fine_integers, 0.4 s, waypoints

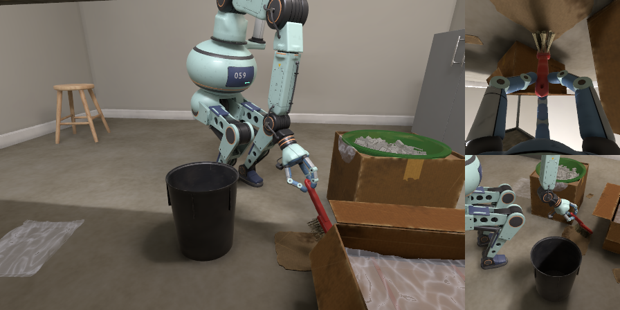R 506 -82 232, 69 -3 -73, 40 85 34, 18, tips 0 -19 145, 15 9 144, -12 7 144. Camera 967 -731 618, -76 55 -34, 59 81 -1
50629,-8155,23241,6648,23003,2219,1784,0,-1861,14467,1541,913,14420,-1227,721,14367

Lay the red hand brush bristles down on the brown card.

47077,-7744,18180,6670,23640,2004,161,0,-89,13577,-362,-671,13032,295,-149,13419
